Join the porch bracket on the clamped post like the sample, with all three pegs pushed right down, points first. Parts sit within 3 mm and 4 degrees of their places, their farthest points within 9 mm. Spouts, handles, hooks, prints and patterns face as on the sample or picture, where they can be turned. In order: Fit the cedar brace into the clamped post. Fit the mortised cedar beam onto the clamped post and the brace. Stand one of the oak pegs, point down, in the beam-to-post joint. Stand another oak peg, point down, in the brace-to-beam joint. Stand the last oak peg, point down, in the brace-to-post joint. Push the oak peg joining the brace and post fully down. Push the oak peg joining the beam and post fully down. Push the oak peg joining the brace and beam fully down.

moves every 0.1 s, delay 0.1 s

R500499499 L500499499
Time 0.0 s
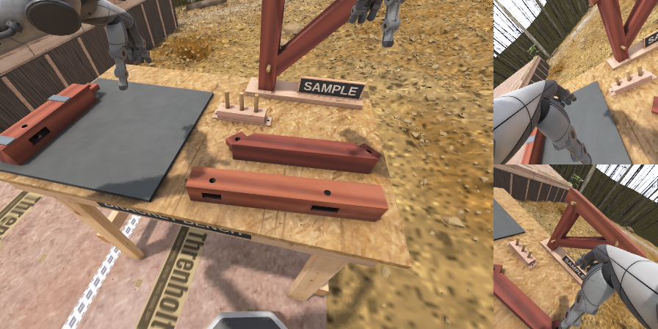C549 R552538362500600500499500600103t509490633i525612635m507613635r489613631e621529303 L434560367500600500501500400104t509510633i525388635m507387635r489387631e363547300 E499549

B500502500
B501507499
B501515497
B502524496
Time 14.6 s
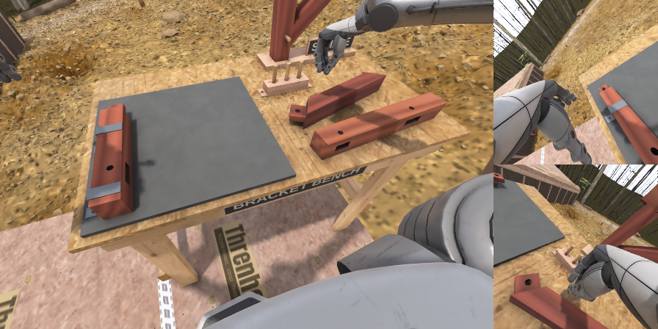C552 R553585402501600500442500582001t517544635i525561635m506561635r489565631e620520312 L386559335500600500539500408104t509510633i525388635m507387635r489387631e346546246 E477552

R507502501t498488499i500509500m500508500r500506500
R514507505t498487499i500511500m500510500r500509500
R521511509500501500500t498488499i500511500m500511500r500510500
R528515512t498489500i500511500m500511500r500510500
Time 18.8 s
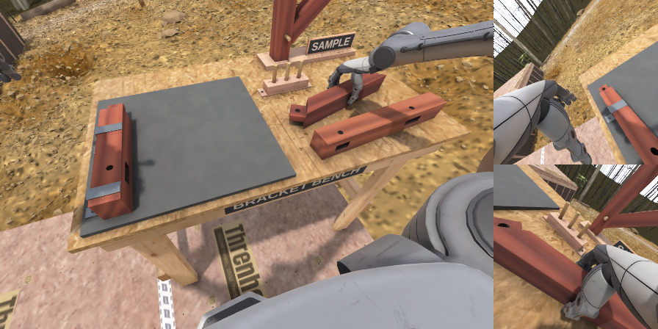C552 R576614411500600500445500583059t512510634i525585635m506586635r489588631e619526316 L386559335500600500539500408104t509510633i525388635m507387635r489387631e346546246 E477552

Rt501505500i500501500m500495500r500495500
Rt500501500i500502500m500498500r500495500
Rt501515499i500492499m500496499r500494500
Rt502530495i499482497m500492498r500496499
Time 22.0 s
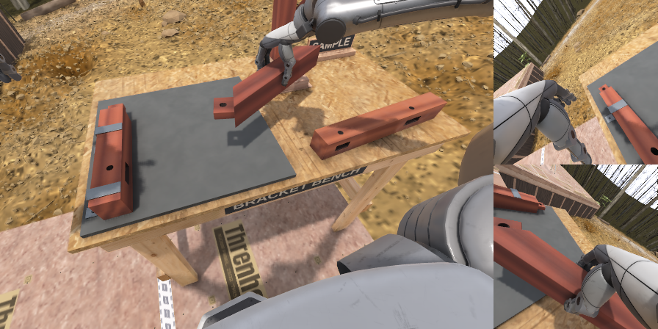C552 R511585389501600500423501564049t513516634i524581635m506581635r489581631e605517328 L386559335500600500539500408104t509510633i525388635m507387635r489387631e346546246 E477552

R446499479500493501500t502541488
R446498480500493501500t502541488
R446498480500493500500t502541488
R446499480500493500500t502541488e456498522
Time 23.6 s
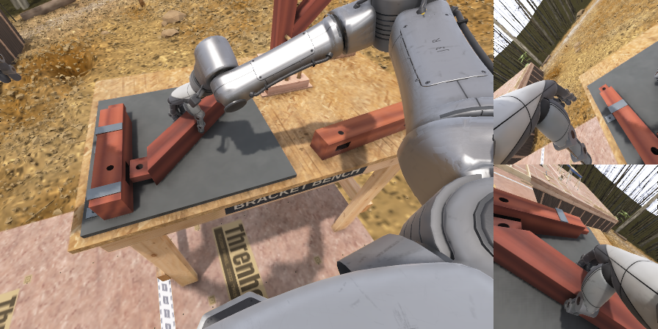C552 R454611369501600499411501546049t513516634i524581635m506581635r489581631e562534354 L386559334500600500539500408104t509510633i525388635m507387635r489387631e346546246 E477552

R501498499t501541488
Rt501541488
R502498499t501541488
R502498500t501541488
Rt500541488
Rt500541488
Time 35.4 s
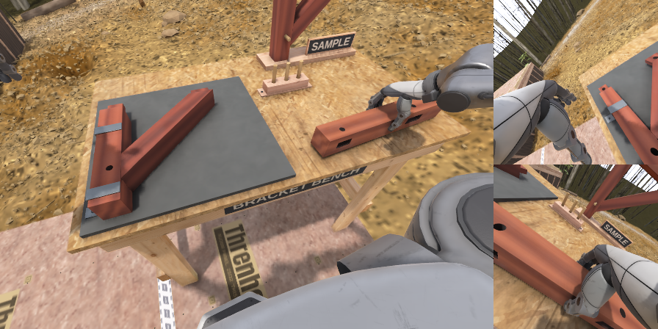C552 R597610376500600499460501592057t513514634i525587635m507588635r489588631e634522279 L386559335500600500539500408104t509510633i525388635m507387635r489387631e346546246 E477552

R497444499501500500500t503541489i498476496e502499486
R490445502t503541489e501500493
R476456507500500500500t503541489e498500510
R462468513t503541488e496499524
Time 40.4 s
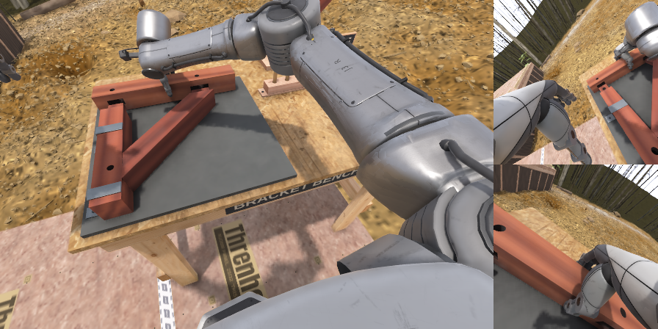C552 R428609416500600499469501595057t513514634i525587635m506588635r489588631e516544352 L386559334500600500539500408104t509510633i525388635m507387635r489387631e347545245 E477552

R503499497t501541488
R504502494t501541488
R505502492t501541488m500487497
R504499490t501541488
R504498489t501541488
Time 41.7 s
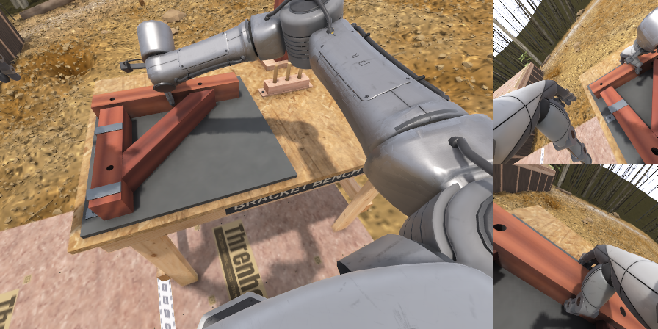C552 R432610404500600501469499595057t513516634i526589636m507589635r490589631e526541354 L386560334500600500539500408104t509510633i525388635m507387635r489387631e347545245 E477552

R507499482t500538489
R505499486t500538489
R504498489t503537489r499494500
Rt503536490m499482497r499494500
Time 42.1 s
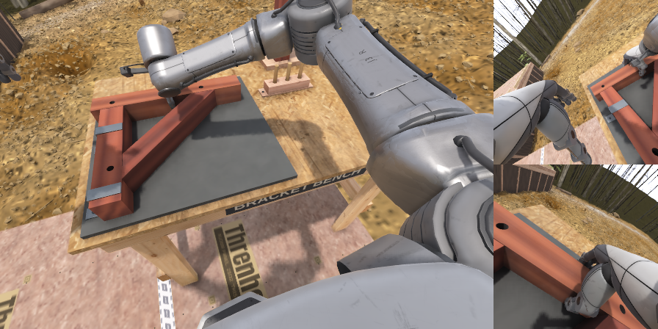C552 R434611399500600501469499595057t514520633i526592635m507593636r490593631e529540354 L386560334500600500539500408104t509510633i525388635m507387635r489387631e347545244 E477552

Rt503535490r499494500
R503500492t502531491i498472496m499483497r499495500
R502499495t501514497i499487499m500491499r500497500
R502497499t500499500i500499500m500499500r500499500
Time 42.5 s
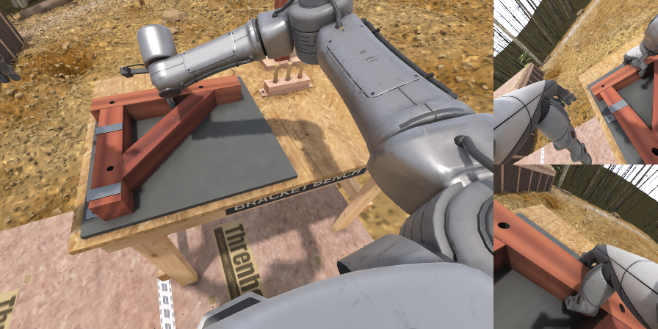C552 R434611399500600501469499595057t514522634i526595635m507595636r489595631e529540354 L386560334500600500539500408104t509510633i525388635m507387635r489387631e347545244 E477552

R502497500i500499500m500499500r500499500
R502498500499500500500t500499500i500499500m500499500r500500501
Rt500499500i500499500m500499500r500501500
Rt500498500i500501500m500501500r500501500
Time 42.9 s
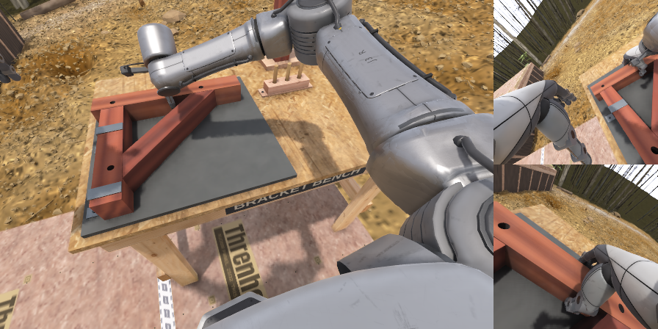C552 R434610400500600500469501595061t513519634i526597635m507597636r490597632e528540355 L386560334500600500539500408104t509510633i525388635m507387635r489387631e347546245 E477552

Rt499494500i500504501m500505500r500505500
R501498499t498489500i499508500m499509499r499507500
R501495499t498488500i499505500m499506499
R501489499t499492500i499501500m499501500r499501499
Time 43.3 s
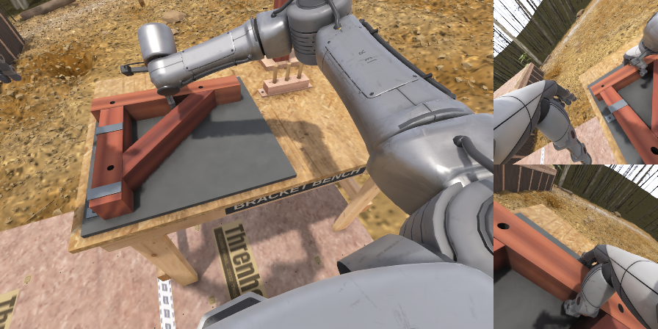C552 R434610400500600499469501595072t512513634i526601636m507602636r490602632e528540355 L386560334500600500539500408104t509510633i525388635m507387635r489387631e346546246 E477552

R501477500i499498500m500497500
R502464500i499497500m500497500r500498500e500479497
R508456501i500497500m500497500r500498500
R517454504501499500500t500501500i500497500m500497500r500497500
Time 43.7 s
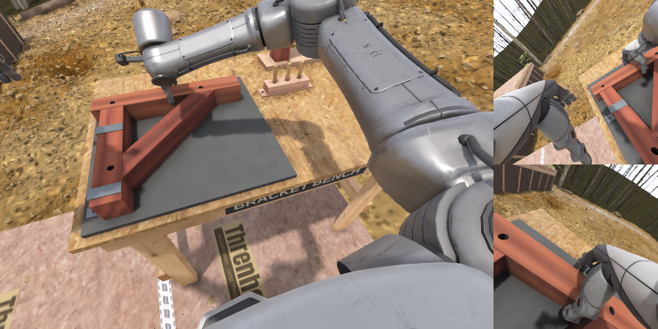C552 R433602400500600499469501595080t511505634i525601636m507602635r489602631e529535354 L386560334500600500539500408104t509510633i525388635m507387635r489387631e347546245 E477552

R530465509501498501500m500497500r500497500
R544480515502498501500i500497500m500497500r500497500
R552494517502498501500m500497500r500497500e546496501
R554498518502498501500i500498500
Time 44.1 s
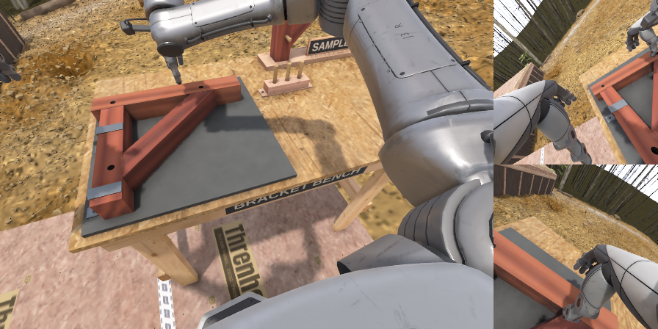C552 R444588404499600501467498594076t511506634i525598636m506598635r489599631e541528354 L386560334500600500539500408104t509510633i525388635m507387635r489387631e347546246 E477552

R553498517502498501500
R552499516502498501500
R552499517503498501500e543502493
R553499517503498501500e541500491
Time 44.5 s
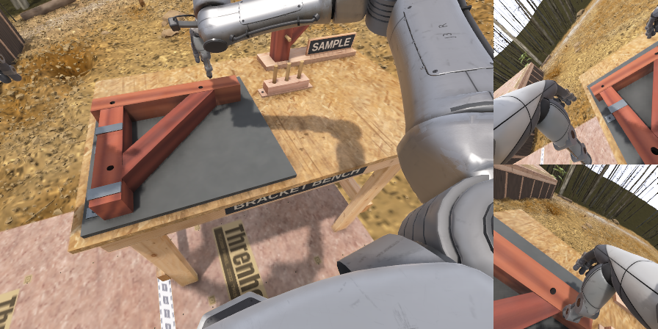C552 R465587412497600505464495593074t511506634i525596636m506596635r489597631e560527353 L386560334500600500539500408104t509510633i525388635m507387635r489387631e346546245 E477552

R553498517502498501500
R552498517502497501500
R552499517502497501500
R552499517503498501500e533501486
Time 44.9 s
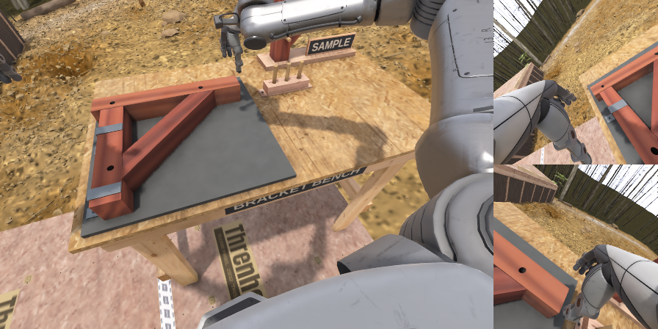C552 R487587419496600508461491592074t511506634i525596636m506596635r489597631e578528348 L386560334500600500539500408104t509510633i525388635m507387635r489387631e346546245 E477552

R552499517503498501500e531501485
R552498516503498501500e528500485
R552498516502498501500
R552498517502498501500
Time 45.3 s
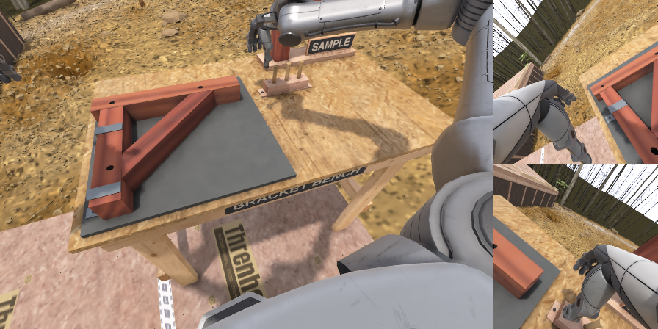C552 R508587426494599512458486590074t511506634i525596636m506596635r489597631e592528342 L386560334500600500539500408104t509510633i525388635m507387635r489387631e346546246 E477552

R552499517503498501500
R551499517503498501500
R548499515503498501500
R544498514503498501500e509498492
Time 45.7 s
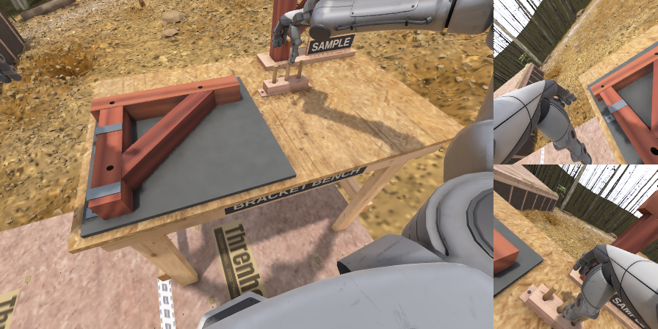C552 R529587434492598515455483588074t511506634i525596636m506596635r489597631e601528335 L386560334500600500539500408104t509510633i525388635m507387635r489387631e346546246 E477552

R535498510502499501500
R523497507
R511498503501500500500
hold
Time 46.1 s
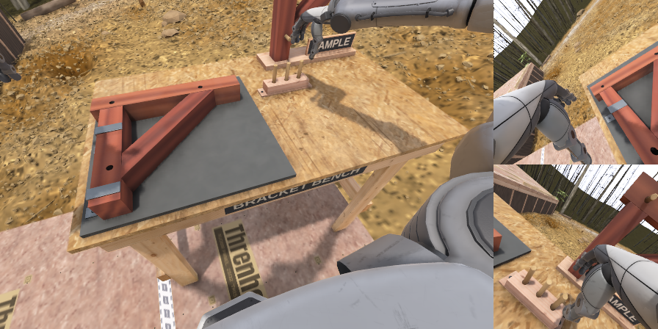C552 R544586439490598518454480586074t511506634i525596636m506596635r489597631e605527332 L386559334500600500539500408104t509510633i525388635m507387635r489387631e346546246 E477552

hold
hold
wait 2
R499499498
R498499497
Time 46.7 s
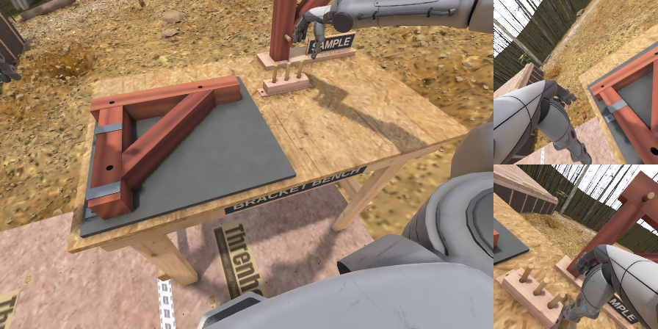C552 R545586439490598518454479586074t511506634i525596636m506596635r489597631e605527332 L386559334500600500539500408104t509510633i525388635m507387635r489387631e346546246 E477552

R498499497
hold
hold
R499500499t500502500i500498500m500498500r500497500
R499501499t501505500i500496500m500495500r500495500
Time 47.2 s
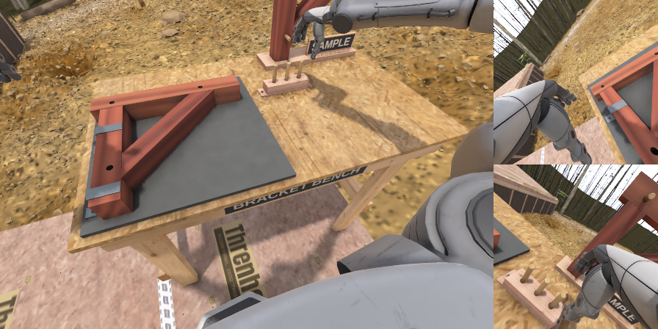C552 R544586439490598519454479586074t511506634i525596636m506596635r489597631e605527332 L386559334500600500539500408104t509510633i525388635m507387635r489387631e346546246 E477552

R499503498i500496500m500495500r500495500
R500504498t501505500i500496500m500495500r500495500
R500505498t501505500i500495500m500495500r500495500
R500506499t501505500i500495500m500495500r500495500
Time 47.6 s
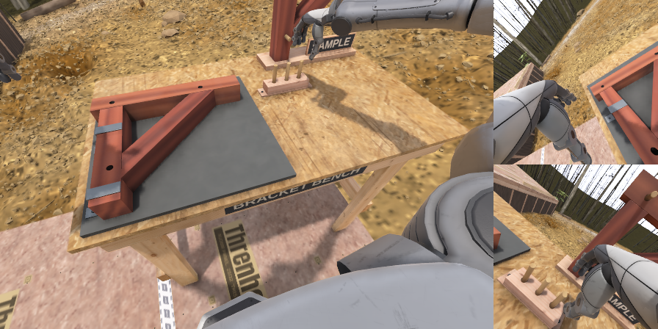C552 R544588439490598518454479586064t512511634i525592636m506591635r489591631e605528332 L386559334500600500539500408104t509510633i525388635m507387635r489387631e346546246 E477552

R500507499t501504500i500495500m500495500r500495500
R500507498t501504500i500495500m500495500r500495500
R500508498t501504500i500495500m500495500r500495500
R500508498i500495500m500495500r500495500
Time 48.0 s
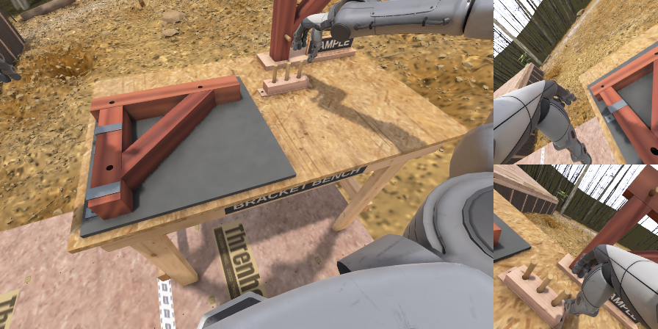C552 R544591439490598518454479586052t513517634i525585636m506584635r489584631e605529332 L386559334500600500539500408104t509510633i525388635m507387635r489387631e346546246 E477552

R500508499t501504500i500495500m500495500r500495500
R499508499i500495500m500495500r500495500
R499508498t501504501i500495500m500495500r500495500
R499508498i500494500m500495500r500495500
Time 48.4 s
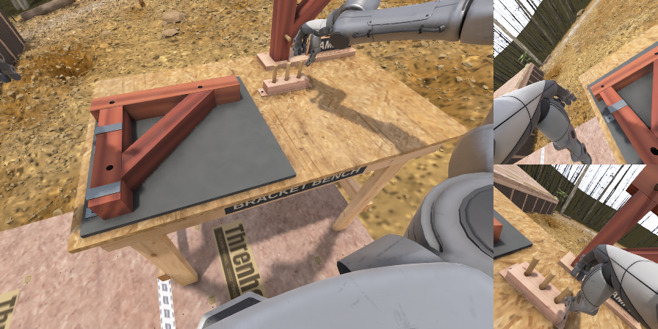C552 R544595439490598518454479586041t514521634i525579636m506578635r489578631e605531333 L386559334500600500539500408104t509510633i525388635m507387635r489387631e346546246 E477552

R500507498t501504500i500494500m500495500r500495500
R500506499t501506500i500494500m500495500r500495500
R499505499t501506500i500494500m500495500r500495500
R499505499t501505500i500494500m500495500r500495500
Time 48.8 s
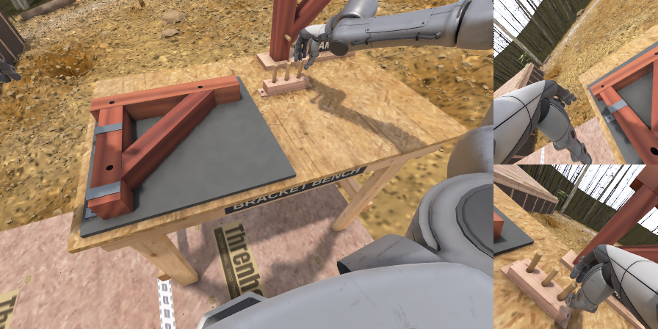C552 R544598439490598518454479586029t515526634i525571636m506571635r489571631e605533333 L386559334500600500539500408104t509510633i525388635m507387635r489387631e346546246 E477552

R500503498t501505500i500494500m500495500r500495500
R500502498t501505500i500494500m500495500r500495500
Rt501505500i500494500m500495500r500495500
Rt501505500i500494500m500495500r500495500
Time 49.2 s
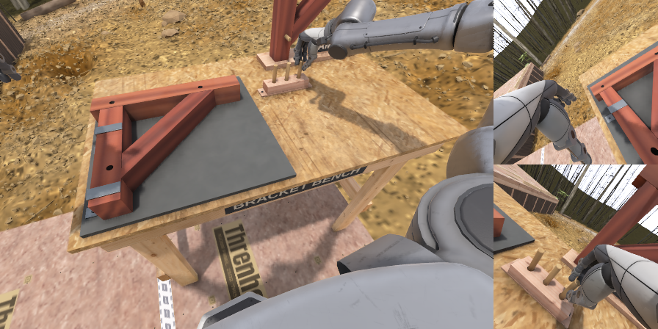C552 R544600439490598518454479586015t516533634i525564636m506565636r489565631e605534334 L386559334500600500539500408104t509510633i525388635m507387635r489387631e346546246 E477552

Rt501505500i500494500m500494500r500495500
Rt500503500i500495500m500494500r500495500
Rt500504499i500497499m500499499r500494500
Rt501509497i499496498m500499498r500495500
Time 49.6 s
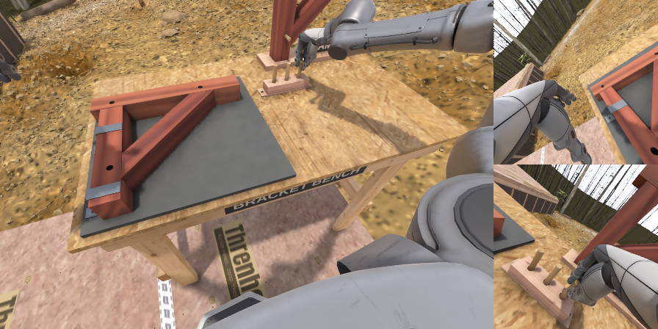C552 R544600439490598519454479586007t516536635i525558637m506560637r489559631e605534334 L386559334500600500539500408104t509510633i525388635m507387635r489387631e346546246 E477552

Rt502515495i498494497m500498498
Rt501514496i498493497m500496498
Rt501508497i499495497m500496498
Rt500508498
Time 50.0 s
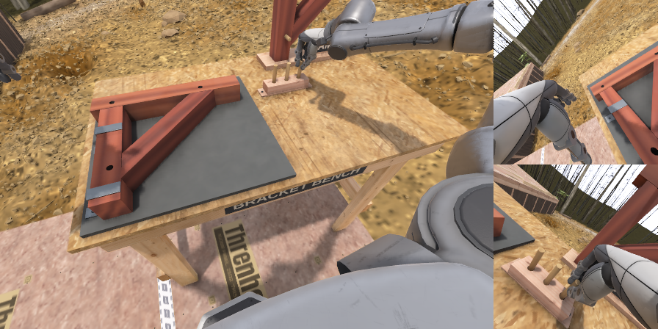C552 R544601439490598518454479586005t516538634i525558636m506561636r489554631e605534334 L386559334500600500539500408104t509510633i525388635m507387635r489387631e346546246 E477552

Rt500508497i499495498
R500492499t500508498
R500483499
R499469498e497485499
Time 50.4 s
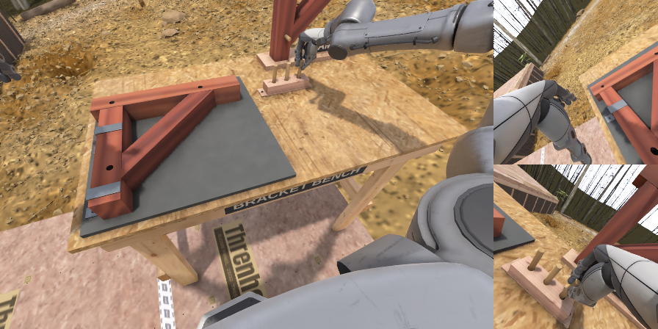C552 R544600439490598518454479586005t516538634i525558635m507560635r489554631e605533333 L386559334500600500539500408104t509510633i525388635m507387635r489387631e346546246 E477552

R497457497
R490450495500499500500t501509497
R480451492t501509497
R465466487499498499500t500509497
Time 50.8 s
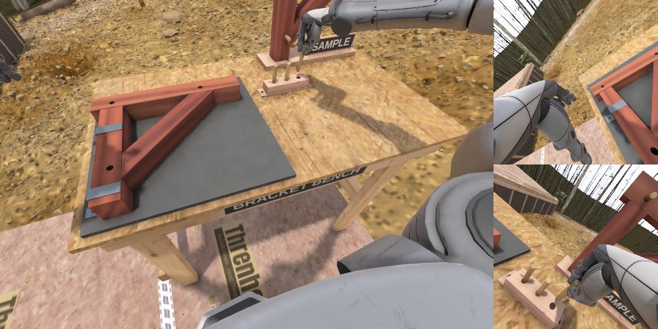C552 R543585439490598519454479586005t516537634i525558635m507560635r489554631e605527332 L386559334500600500539500408104t509510633i525388635m507387635r489387631e346546246 E477552

R453482482499497499500t500509497
R446494480499497499500t500510497i499494498e482497513
R445498480500497500500t501512496i499493497e480497514
R445499479500497500500t501512496m500496498e478498515
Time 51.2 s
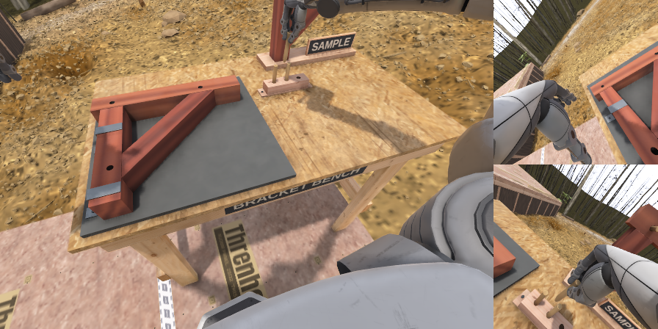C552 R526576433490598517451480585005t516538634i525558635m507560635r489554631e601524334 L386559335500600500539500408104t509510633i525388635m507387635r489387631e346546246 E477552

R446499479499497500500t501512496
R446500479499497500500t501512497
R446500479499497500500t500512497
R446500480500497500500t500512497e469501517
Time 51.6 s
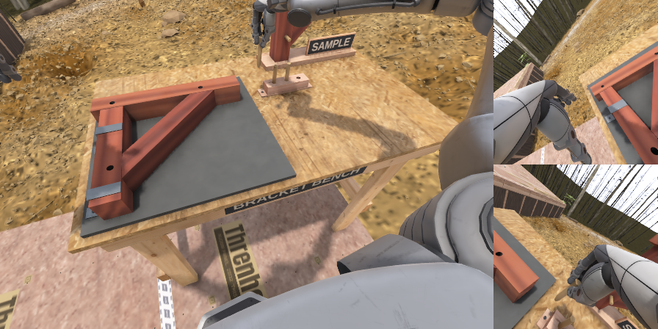C552 R503576425490598516447481583005t517538634i525557635m507561635r489554631e592523340 L386560334500600500539500408104t509510633i525388635m507387635r489387631e346546246 E477552

R446499480500497500500t501512496m499495498e466499516
R446499479500497500500t501512496
R446499479499497500500t500510496i498494498
R446499480500497500500t500507498i499495499m500496499
